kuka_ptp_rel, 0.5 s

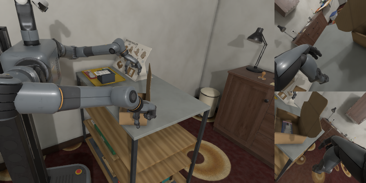R joints 9 108 -22 134 78 -25 24, 510 -271 966, 12 8 -99, 85 50 15, 39, tips 17 8 124, 27 84 125, 6 44 75, -13 40 67. L joints 19 68 -14 117 59 -69 25, 581 317 961, 1 0 -100, -98 22 -1, 71, tips 17 -3 123, 28 -91 125, 6 -91 124, -13 -40 66. Torso joints 620. Base. Camera 307 -894 1447, 23 86 -46, 97 -23 5

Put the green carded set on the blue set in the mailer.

R: PTP_REL {A1 0.09, A2 -0.30, A3 -0.01, A4 -0.11, A5 0.01, A6 -0.26, A7 -0.16}
R: GRIP(39.4)
L: PTP_REL {A1 -19.06, A2 5.86, A3 18.96, A4 -1.52, A5 4.71, A6 2.48, A7 -2.20}
L: GRIP(71.7)
